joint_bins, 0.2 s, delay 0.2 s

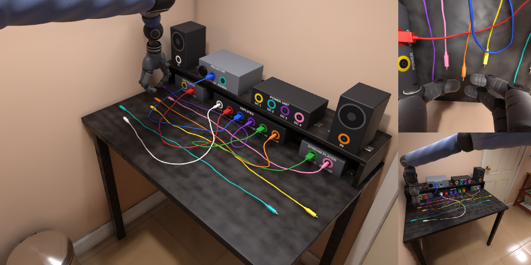R joints 80 50 -104 59 -65 6 -26, 875 -622 60, 5 3 -100, -60 80 0, 13, tips 0 -21 159, 15 20 161, -15 10 169. Torso joints 828. Base. Camera -411 -650 775, 80 -10 -60, -12 -99 1

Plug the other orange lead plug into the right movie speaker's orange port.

128 128 128 128 128 128 128 30 128 128 128 128 128 128 128 131 131 128 128 128 128
